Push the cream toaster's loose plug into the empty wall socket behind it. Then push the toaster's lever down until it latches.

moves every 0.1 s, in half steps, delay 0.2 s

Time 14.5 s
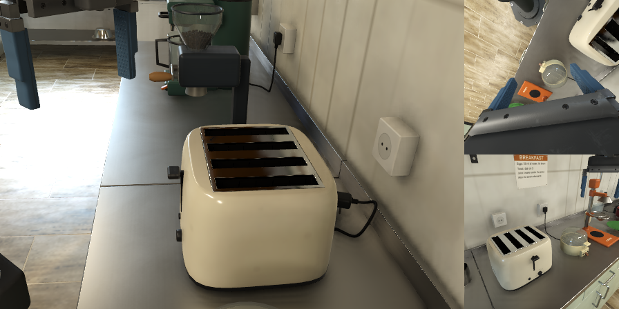C528 R464544361500600500559500581110

hold
R507504508497494501500
R521510520495482502500
R540518536491466504500
R556524549485452508493
R569532562481440511500
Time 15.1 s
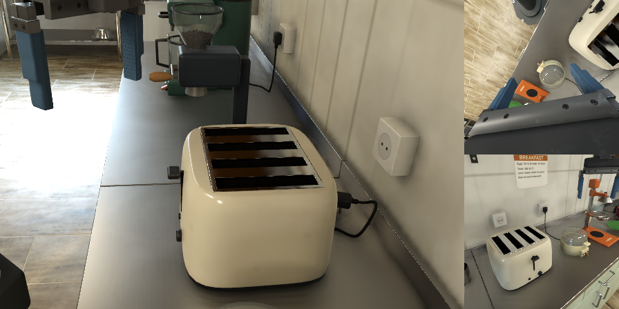C528 R468546364499600496548504588110

R579534569480434512486
R585538575478428513500
R584536574479426514482
R585536575479426514500
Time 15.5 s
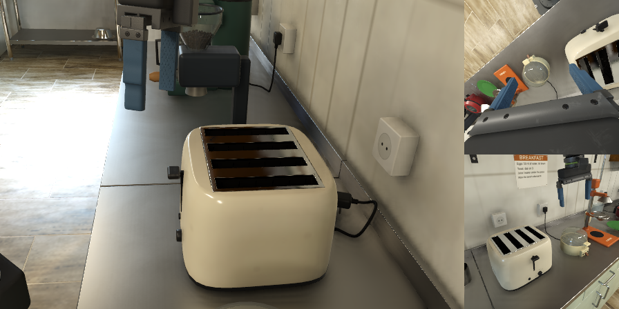C528 R484552378495598480503520598096

R586536573478426516493
R583534571478428516500
R584534569478428518493
R582534568476430517500
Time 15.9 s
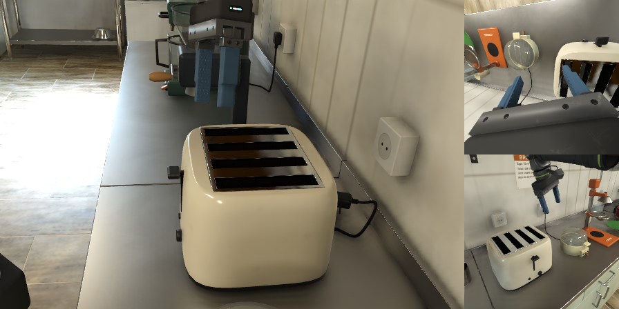C528 R502560394499593463450532581082

R582534568475430519494
R582532568474430520500
R584532569474428520496
R584530569472430520500
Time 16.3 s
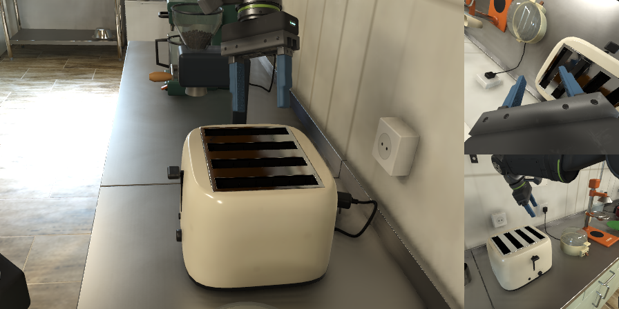C528 R519567408509585448414533539069

R584530569469432520500
R583532571469432520500
R583530571469430520500
R582530568468436520500
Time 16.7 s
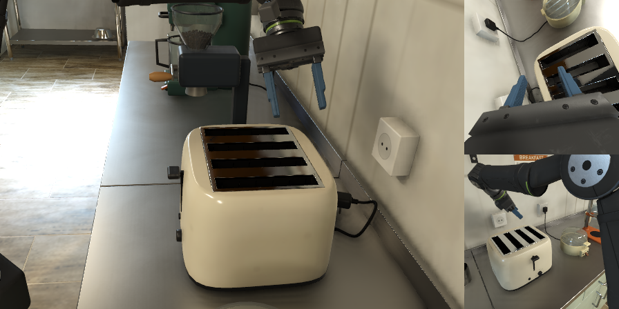C528 R536573423525576440403520486065

R583534571468440520497
R581544570478458513500
R580558572491480504500
R572576566498494499500
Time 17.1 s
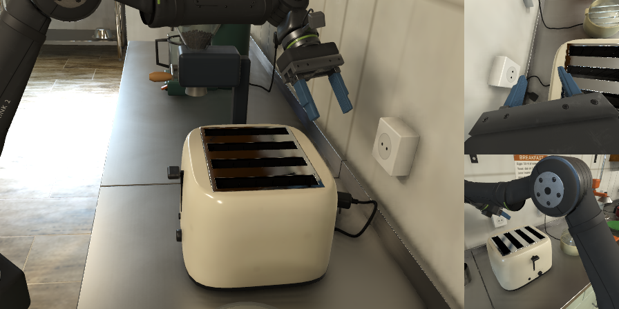C528 R553581438540568438416500446065

R561590553
R543594535
R528596525
R515590514
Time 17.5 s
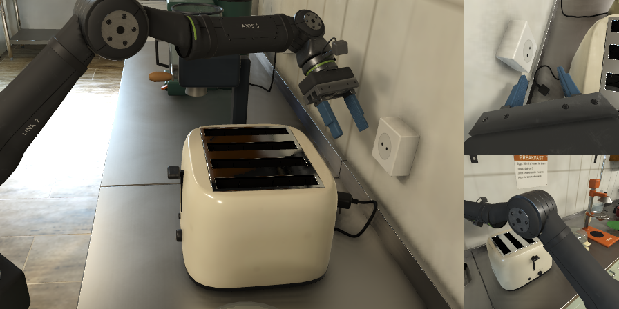C528 R566599450541567438417499444062

R508592506
R504576502
R500556500
R500532500
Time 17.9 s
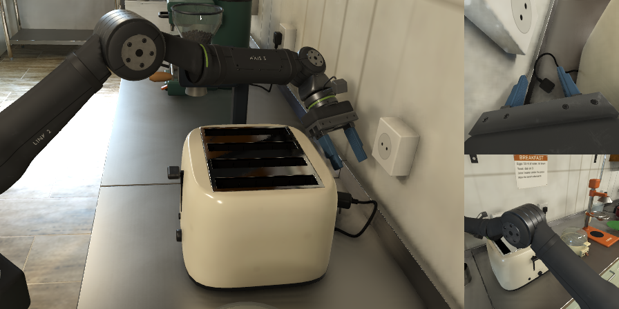C528 R568617452542567438417500444062

R500516500
R500504500
hold
hold
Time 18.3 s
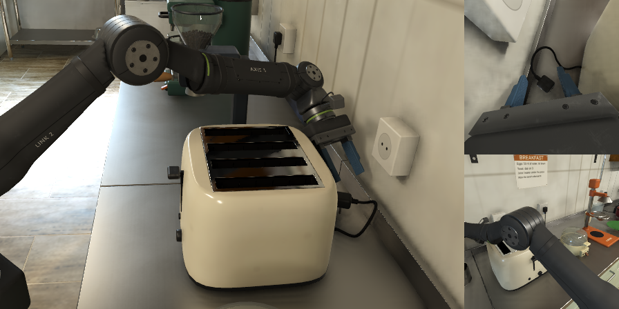C528 R568621452542567439417500444062

R500500500
R498514504
R497532505
R497554505
R499564502500500500497
